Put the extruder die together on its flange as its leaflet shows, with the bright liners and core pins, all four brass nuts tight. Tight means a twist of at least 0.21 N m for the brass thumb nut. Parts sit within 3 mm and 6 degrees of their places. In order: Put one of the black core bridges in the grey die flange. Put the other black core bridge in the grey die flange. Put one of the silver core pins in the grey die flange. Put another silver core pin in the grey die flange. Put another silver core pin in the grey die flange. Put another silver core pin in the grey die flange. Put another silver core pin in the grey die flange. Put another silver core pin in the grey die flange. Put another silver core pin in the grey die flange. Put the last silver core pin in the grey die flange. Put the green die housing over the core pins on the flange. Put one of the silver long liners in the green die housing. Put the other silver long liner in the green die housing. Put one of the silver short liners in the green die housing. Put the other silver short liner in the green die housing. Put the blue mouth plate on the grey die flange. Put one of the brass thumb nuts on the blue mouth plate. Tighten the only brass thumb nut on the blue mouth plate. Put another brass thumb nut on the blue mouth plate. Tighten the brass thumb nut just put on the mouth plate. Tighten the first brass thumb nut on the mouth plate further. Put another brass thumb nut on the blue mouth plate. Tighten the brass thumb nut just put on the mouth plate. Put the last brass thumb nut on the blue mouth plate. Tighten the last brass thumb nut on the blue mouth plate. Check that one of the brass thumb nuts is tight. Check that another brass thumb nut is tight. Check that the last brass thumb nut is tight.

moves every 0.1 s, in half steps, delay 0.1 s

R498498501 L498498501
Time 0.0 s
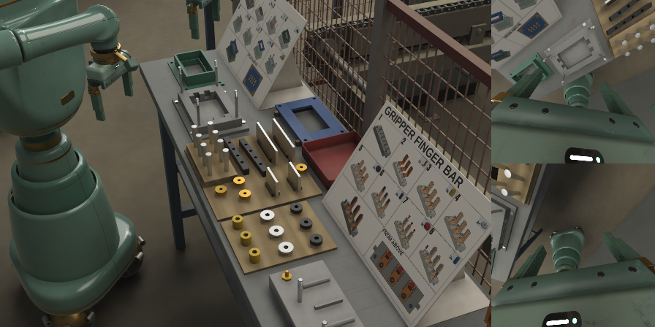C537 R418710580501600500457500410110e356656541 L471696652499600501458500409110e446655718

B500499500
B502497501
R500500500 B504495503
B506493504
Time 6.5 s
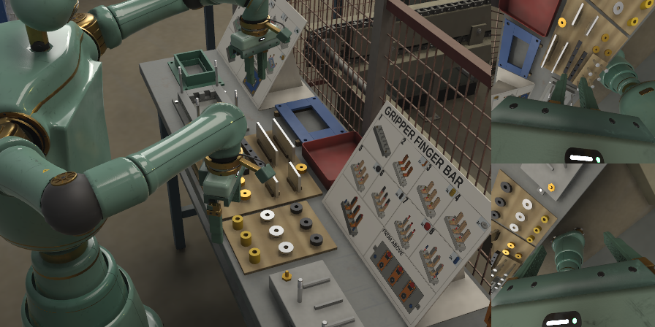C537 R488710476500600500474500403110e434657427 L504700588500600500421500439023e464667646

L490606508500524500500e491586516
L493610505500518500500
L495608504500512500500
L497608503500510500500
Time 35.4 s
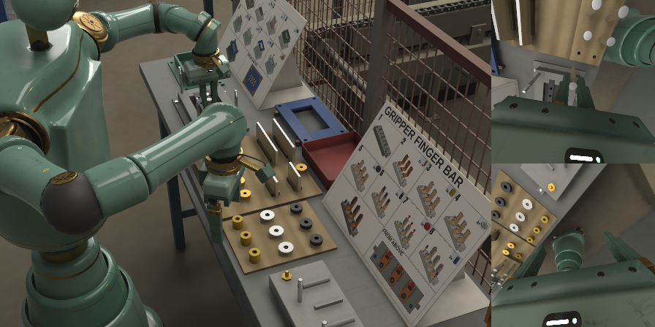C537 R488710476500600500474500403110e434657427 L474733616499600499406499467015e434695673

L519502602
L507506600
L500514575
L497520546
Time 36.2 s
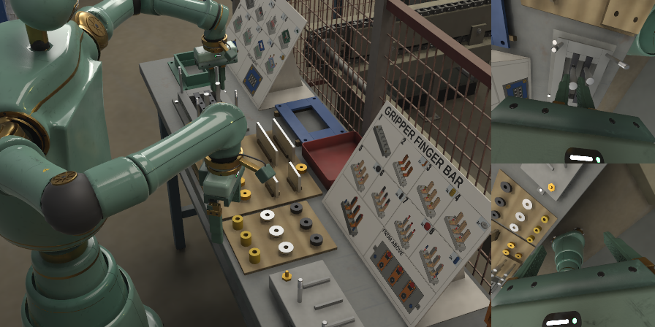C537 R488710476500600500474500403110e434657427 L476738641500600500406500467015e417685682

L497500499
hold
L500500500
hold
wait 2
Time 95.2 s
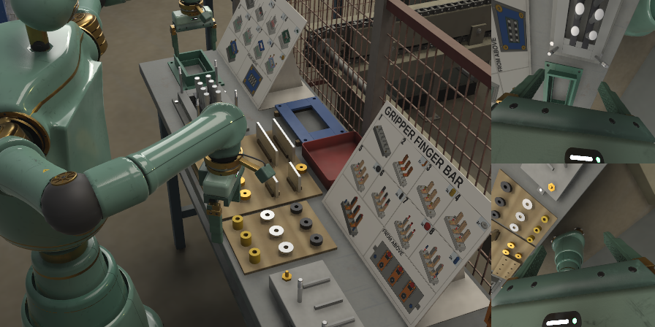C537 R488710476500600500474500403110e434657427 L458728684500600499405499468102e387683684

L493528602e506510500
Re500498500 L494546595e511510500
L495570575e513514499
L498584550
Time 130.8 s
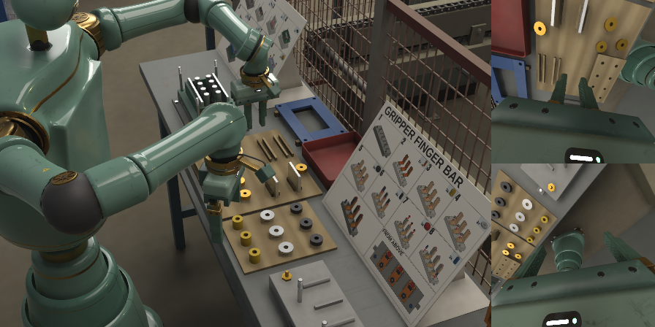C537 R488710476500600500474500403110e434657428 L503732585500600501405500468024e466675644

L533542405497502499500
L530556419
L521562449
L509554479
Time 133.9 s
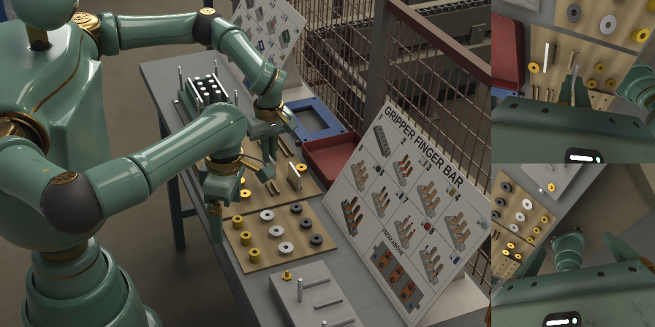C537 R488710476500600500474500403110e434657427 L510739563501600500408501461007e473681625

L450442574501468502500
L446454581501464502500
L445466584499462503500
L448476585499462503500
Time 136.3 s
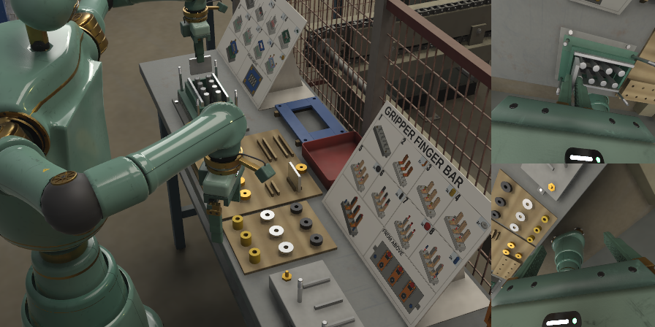C537 R488710476500600500474500403110e434657427 L463728667500600500533500405007e393683684

L500500500
L500500500
L500500500
hold
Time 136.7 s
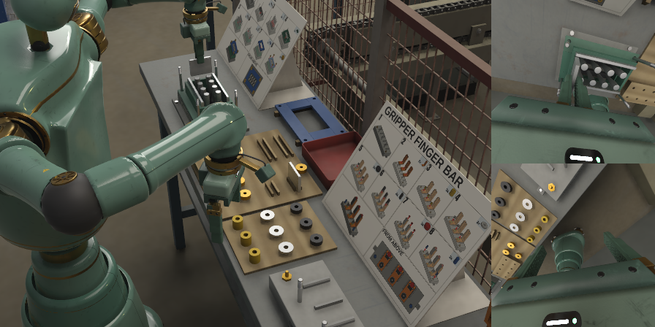C537 R488710476500600500474500403110e434657427 L463729668500600500533500406007e393684684

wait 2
L497502497500500504500
L496504495498500507500
L497506497
L500508500
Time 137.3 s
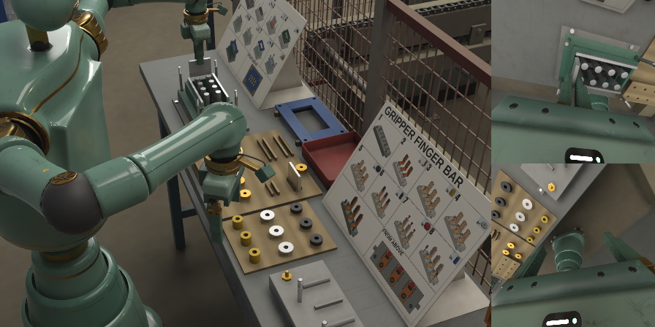C537 R488710476500600500474500403110e434657427 L462730667498600500533500406007e394683684

L498510501
L498510501
L499510498
L499510498
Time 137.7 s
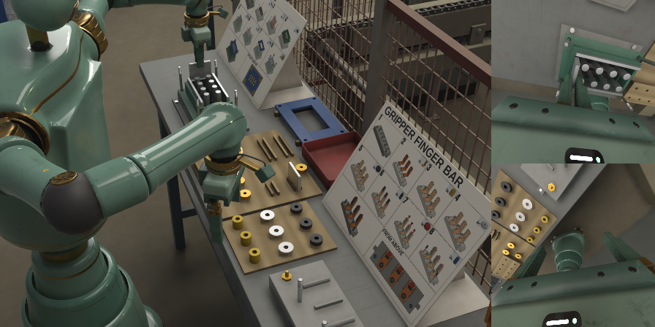C537 R488710476500600500474500403110e434657427 L462732667497600499533500406007e393683684

L497508499
L498508501
L500510500
L500510500
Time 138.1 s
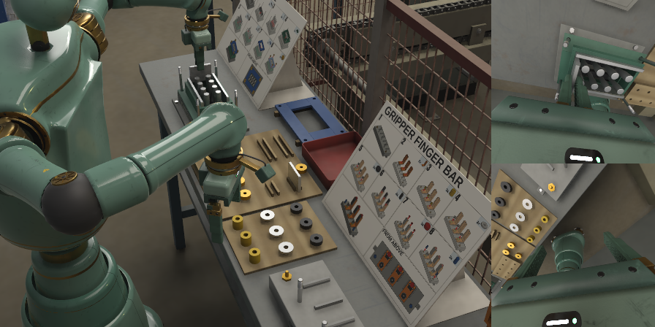C537 R488710476500600500474500403110e434657427 L462735667497600499533500406007e393683684

L499510498
L498510501
L498508501
L498508501
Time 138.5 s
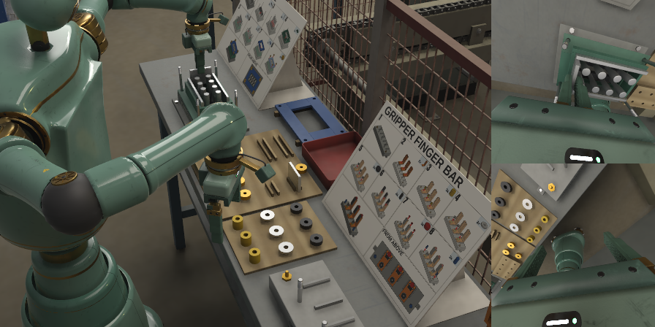C537 R488710476500600500474500403110e434657427 L462737667497600500533500406007e393684684

L499508498
L499510498e504506499
L499510498e502508499
L498510501
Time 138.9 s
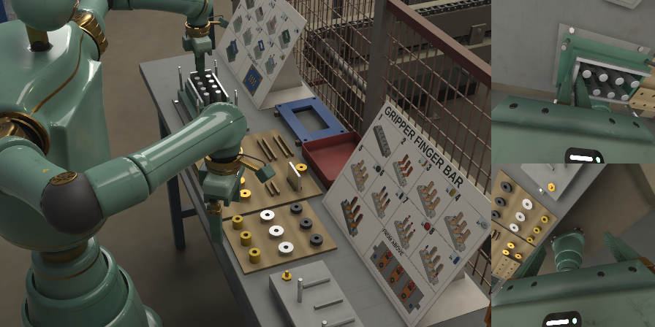C537 R488710476500600500474500403110e434657427 L462740667497600500533500406007e393684684

L498508501
L498508501
L500510500
L500510500
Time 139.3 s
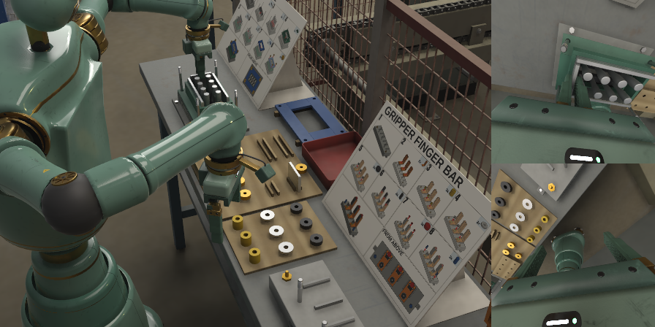C537 R488710476500600500474500403110e434657427 L462742667497600499533500406007e393685684

L500508500
L497506499
hold
L498506501
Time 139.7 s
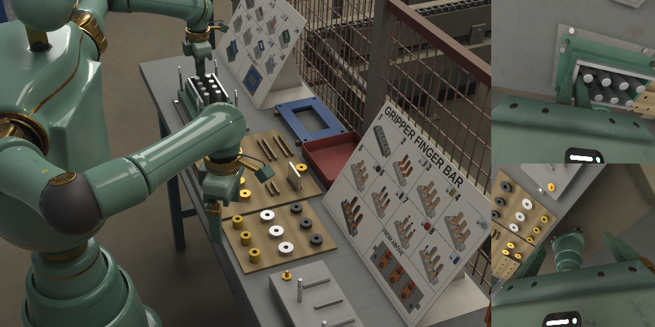C537 R488710476500600500474500403110e434657427 L462743667498600500533501406007e393685684

hold
L500498500500500500500
hold
hold
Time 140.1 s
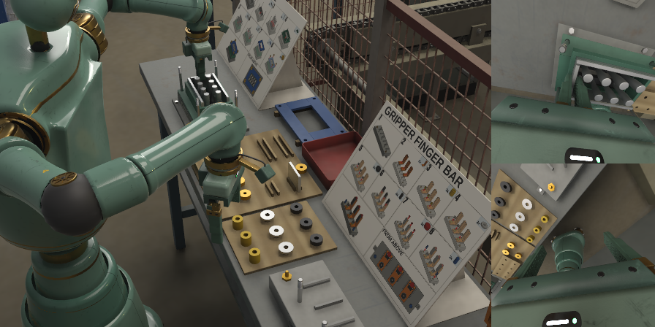C537 R488710476500600500474500403110e434657427 L463743667498600500533501406007e393685684

hold
L498500501500500500514
L500500500500500500505
L500498500
L497486499499500503500
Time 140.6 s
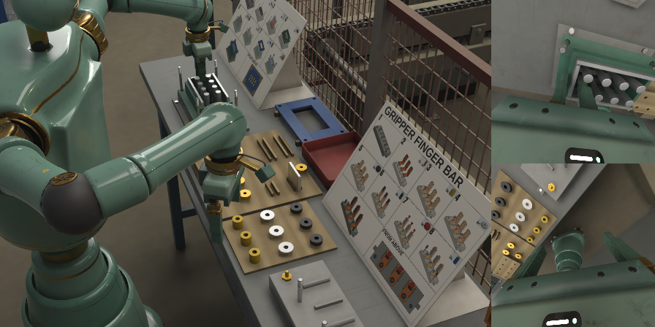C537 R488710476500600500474500403110e434657427 L463743667498600500533500406021e393685684

L497470499
L508458476500508500500
L518456448500520500512
L529466422500532500500
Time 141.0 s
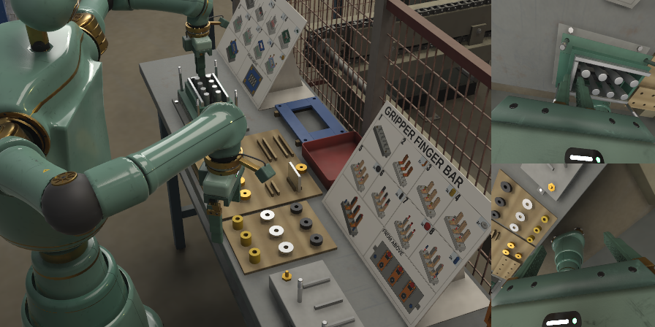C537 R488710476500600500474500403110e434657427 L463738665498600499531500405012e394684684

L536480406500538500500
L539490403500540500500
L542494404500540500500
L544496405499540498500
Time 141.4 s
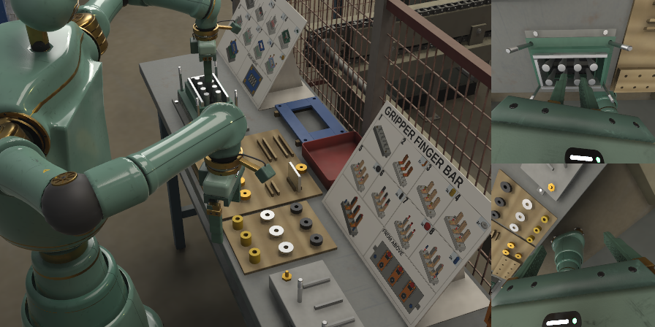C537 R488710476500600500474500403110e434657427 L471733647497600500506501400024e410678684

L546496404499540498500e599470467
L547498406499540498500e594468461
L549496406499540498500
L551498407499540498500
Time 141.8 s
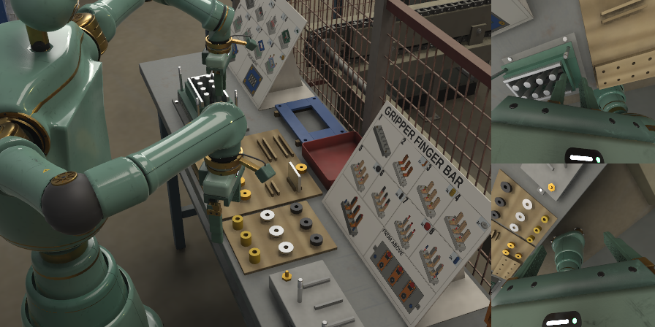C537 R488710476500600500474500403110e434657427 L481733627498600501477501403024e430672677

L555498410499540498500
L555500411497540499500
L556500413497540499500
L559500414499540496500
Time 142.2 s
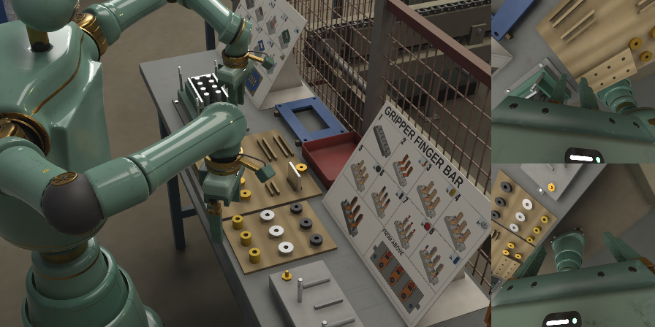C537 R488710476500600500474500403110e434657427 L492733607498600501449500414024e449669664

L562500413499542496500
L564502412499540498500
L567506413499540498500
L566510418499540496500
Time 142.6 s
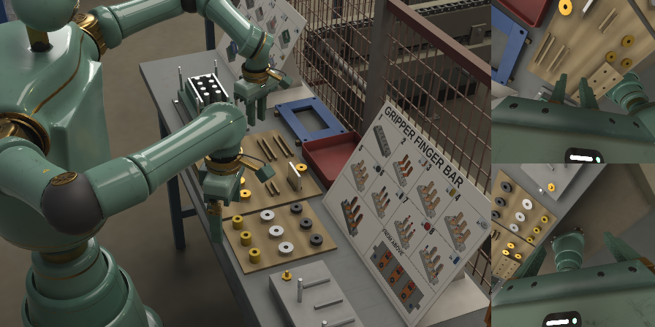C537 R488710476500600500474500403110e434657427 L505733589499600501426500433024e464670647

L569516419499540496500
L571528423499538496500
L569540425499538496500
L550550448499528498500
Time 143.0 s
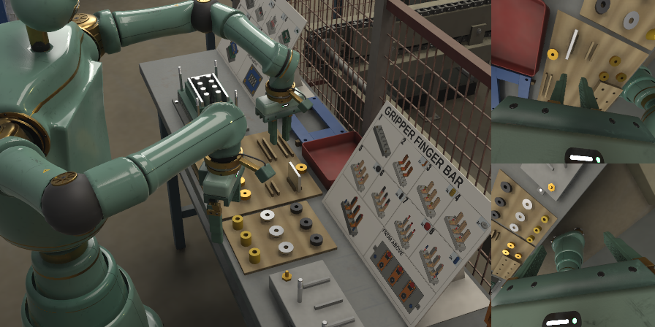C537 R488710476500600500474500403110e434657427 L519737572499600501410499456024e473675627

L527550476499514498500
L511536496499504496500
L505516502
L501506502
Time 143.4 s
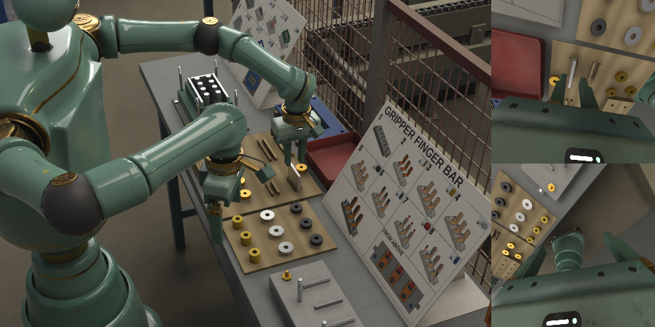C537 R488710476500600500474500403110e434657427 L526747564499600500405499469024e475683615

hold
hold
hold
hold
hold
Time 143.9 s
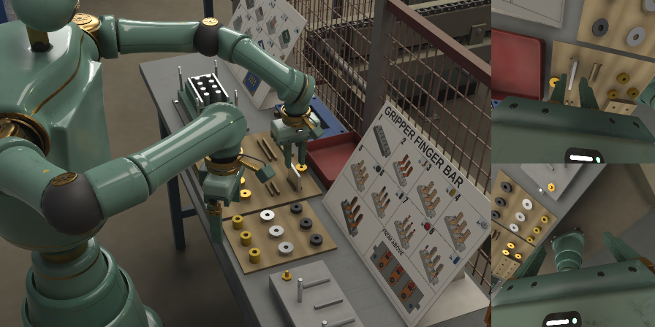C537 R488710476500600500474500403110e434657427 L526748564500600500405500469024e475684615

hold
hold
L499500503
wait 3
L500514504500498500500
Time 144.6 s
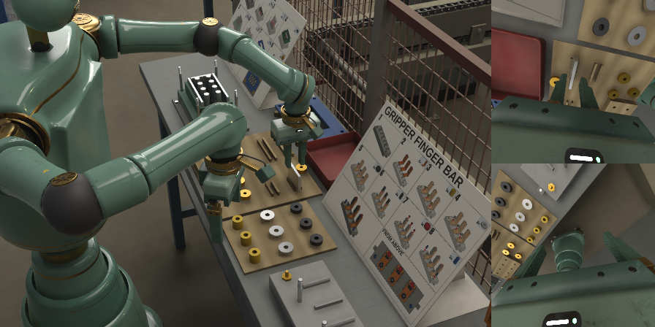C537 R488710476500600500474500403110e434657427 L526748564500600500405500469024e475684615

L498528507500494500500
L500530504
L498522501
L498510501
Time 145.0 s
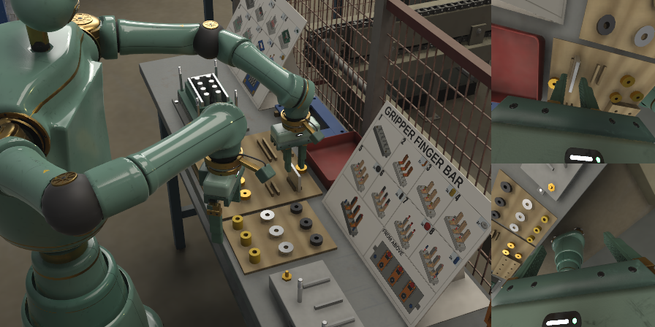C537 R488710476500600500474500403110e434657427 L526752565500600500406500466024e475686615

L498502501
hold
L499500498500500500476
hold
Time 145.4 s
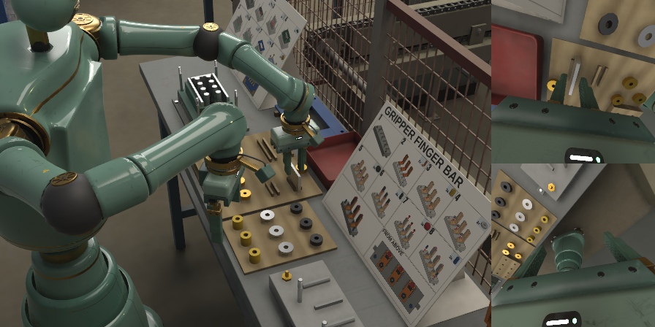C537 R488710476500600500474500403110e434657427 L526754565500600500406500466024e475687615

hold
L498498501
L498494501
L498478501
L497456503500502500500
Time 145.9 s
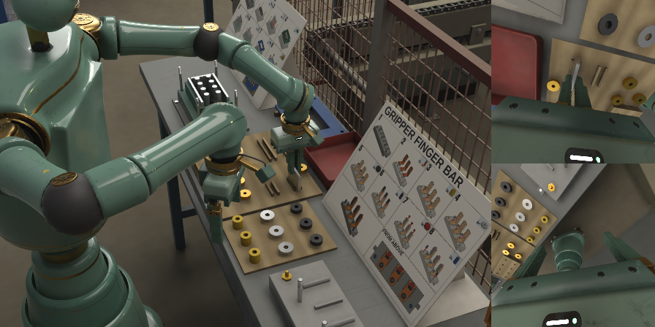C537 R488710476500600500474500403110e434657427 L526754565500600500406500466007e475687615

L487428510500508500500
L473408519500514500500e495442543
L459410533500526500500
L447424545501534502500
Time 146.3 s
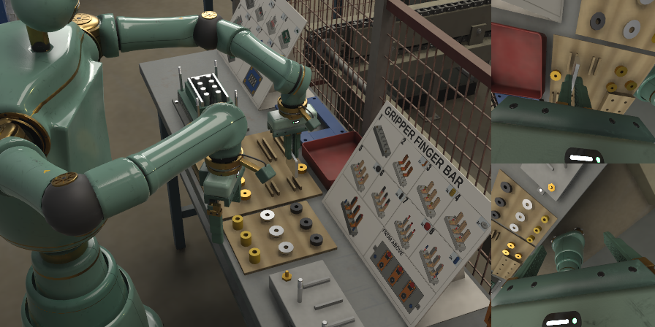C537 R488710476500600500474500403110e434657427 L524741567500600500404500472007e474679621

L441444551501540502500
L440462554501540502500
L442474555501540502500
L442478555501540502500
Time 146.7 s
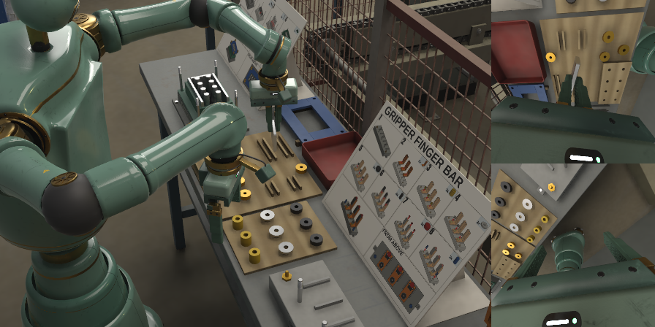C537 R488710476500600500474500403110e434657427 L514729576501600500400501494007e470673636

L445484556501540502500
L447490557500540500500
L449494561500542500500
L451496562503542501500
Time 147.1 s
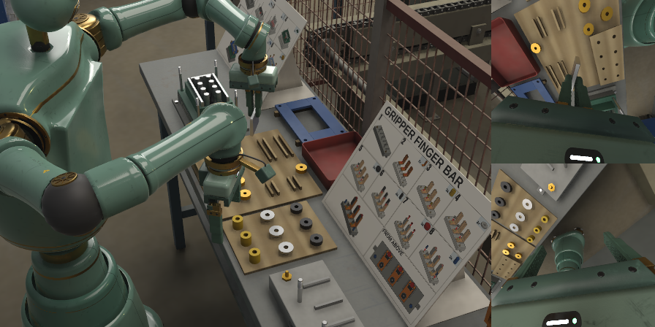C537 R488710476500600500474500403110e434657427 L501725589501600500404501527007e462673650

L453498561503540501500
L453500561501540502500
L457500564501540502500
L457500566500540500500
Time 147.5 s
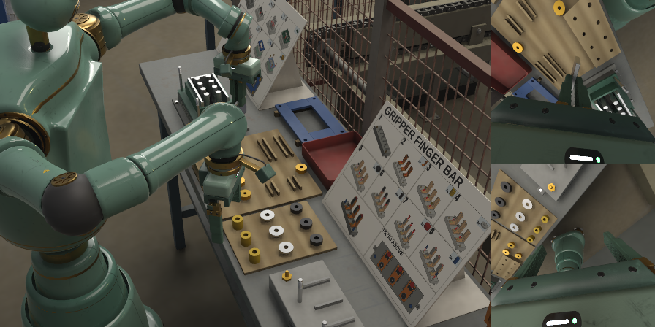C537 R488710476500600500474500403110e434657427 L491725601500600500416500554007e452675663

L460500567500540500500
L462500567501540502500
L464500568503540501500
L465502570502540499500
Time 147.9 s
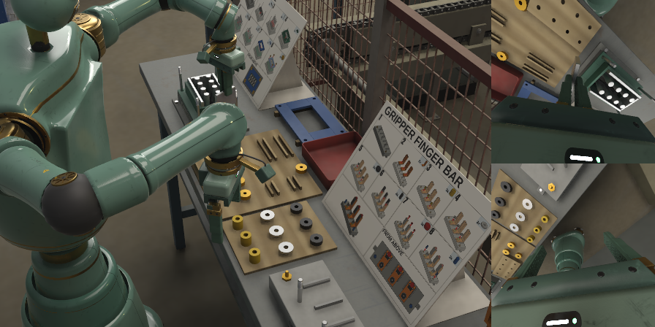C537 R488710476500600500474500403110e434657427 L483725616500600500435500576007e439677673

L468502571500540500500
L469506568500538500500
L477512550500528500500
L486518531500518500500
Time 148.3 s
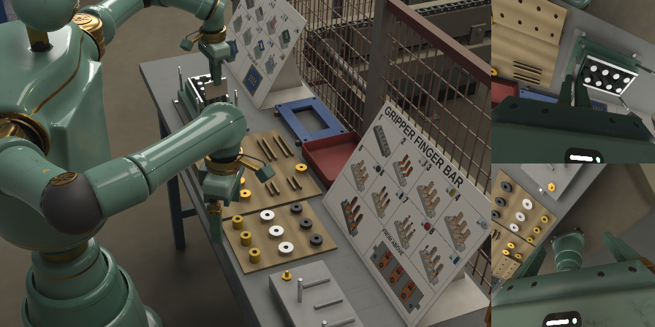C537 R488710476500600500474500403110e434657427 L476726630500600500459500591007e424678680

L495514515
L500506504502502499500
hold
L497500499
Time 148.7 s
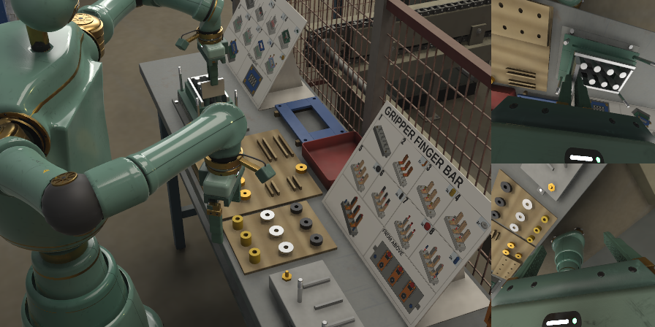C537 R488710476500600500474500403110e434657427 L474729635500600500467500594007e419678682

hold
hold
hold
L502500499
L504504500
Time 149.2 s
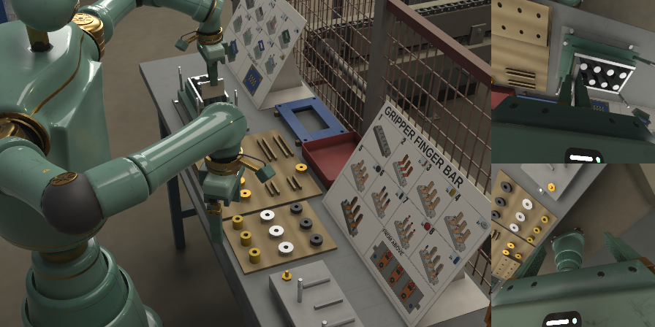C537 R488710476500600500474500403110e434657427 L474729634500600500467500594007e419678682

L506506500
L504508500
L500508500
L497508499
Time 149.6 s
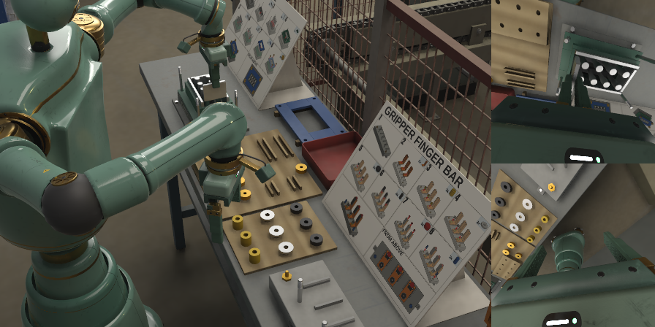C537 R488710476500600500474500403110e434657427 L475731634500600500467500594007e420679681

L498508501
L500510500
L500510500
L500510500
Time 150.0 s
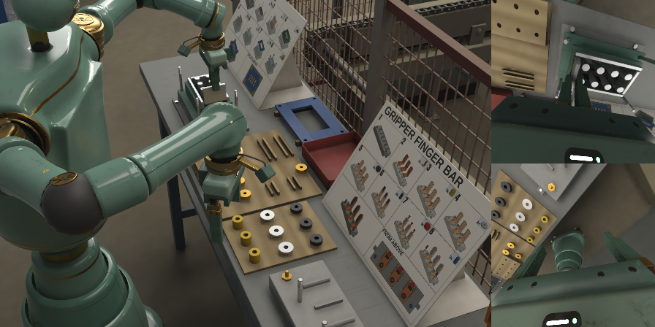C537 R488710476500600500474500403110e434657427 L475733634500600500467500594007e420679681

L498510501
L500508500
L500510500
L500510500
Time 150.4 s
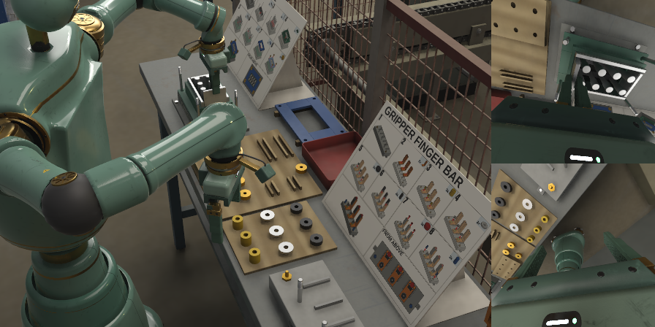C537 R488710476500600500474500403110e434657427 L475736634500600500467500594007e420680681

L500510500
L500508500
L500508500
L500510500
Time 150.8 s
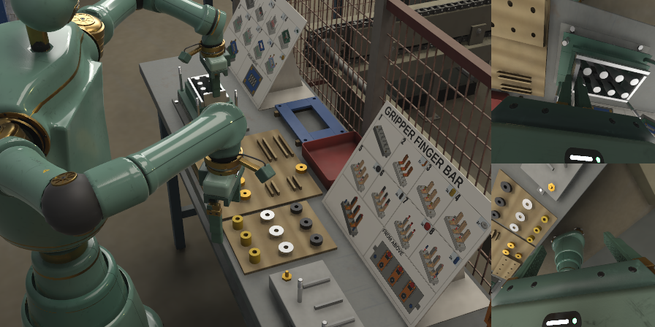C537 R488710476500600500474500403110e434657427 L475738634500600500467500594007e420680681

L500510500
L500510500
L500510500
L498510501
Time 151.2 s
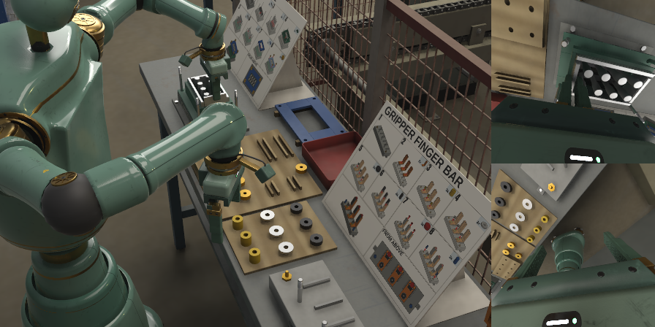C537 R488710476500600500474500403110e434657427 L475741634500600500467500594007e420681681

L498510501
L498510501
L500510500
L500508500
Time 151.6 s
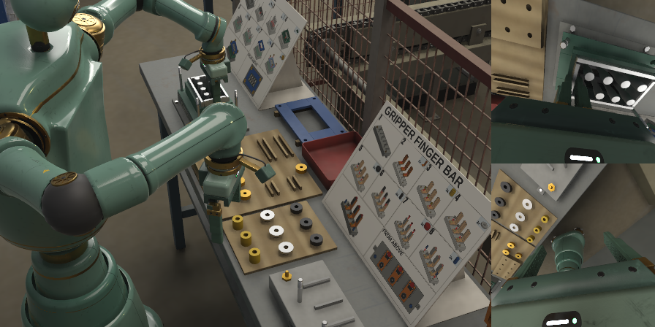C537 R488710476500600500474500403110e434657427 L475743634500600500467500594007e420681681

L500506500
hold
L498506501
hold
L500498500500500500500
hold
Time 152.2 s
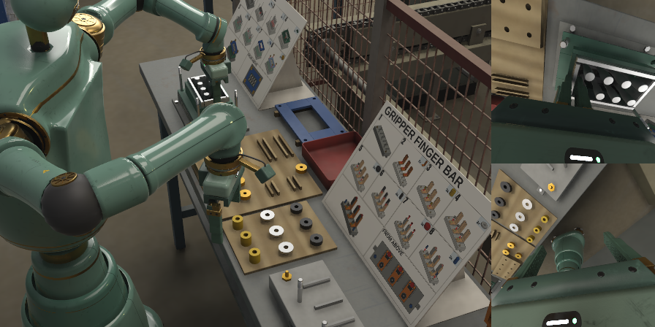C537 R488710476500600500474500403110e434657427 L475744634500600500467500594007e420681681

hold
hold
L500500500500500500514
L500500500500500500505
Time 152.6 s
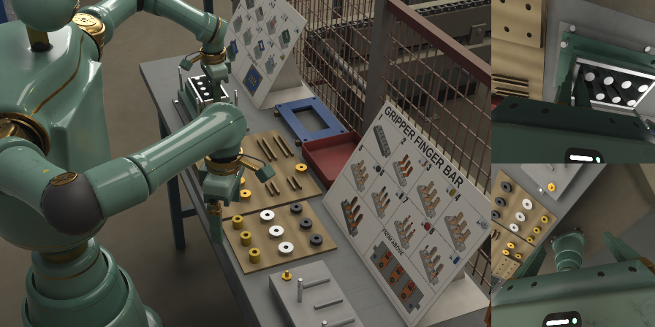C537 R488710476500600500474500403110e434657427 L475744634500600500467500594007e420681681

hold
hold
L498496501
L498484501
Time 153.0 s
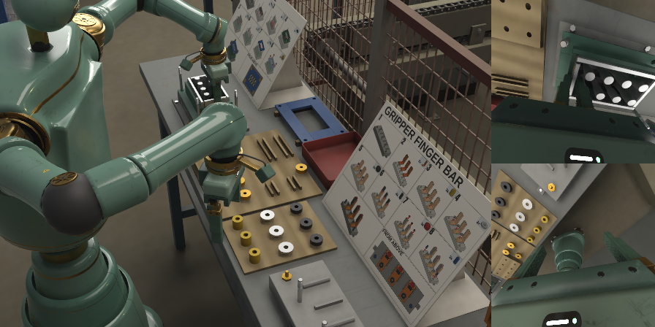C537 R488710476500600500474500403110e434657427 L475744634500600500467500594012e420681681

L498468501
L502456499500490500500
L506452500500476500540
L513462499500466500540
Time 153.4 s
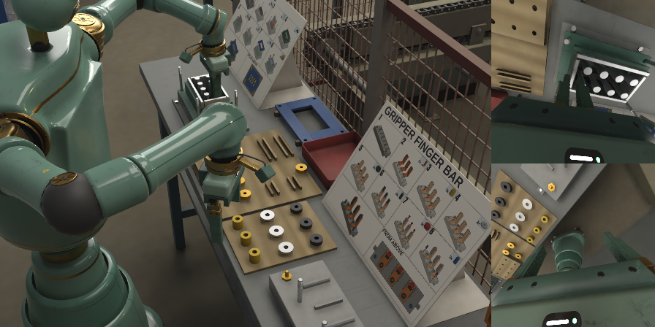C537 R488710476500600500474500403110e434657427 L476736634500600500462500592012e420680681

L514476499501462502540
L516486498501462502510
L516490498500460500500
L516492498500460500500
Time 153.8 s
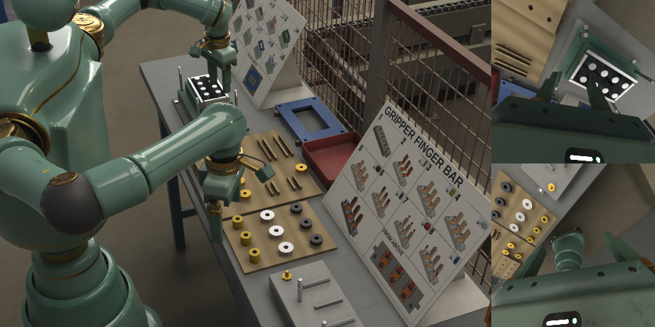C537 R488710476500600500474500403110e434657427 L479732634500600500438499579055e423680680

L514492499500460500500
L515492500500460500500
L515494500500462500500
L516494498500460500500
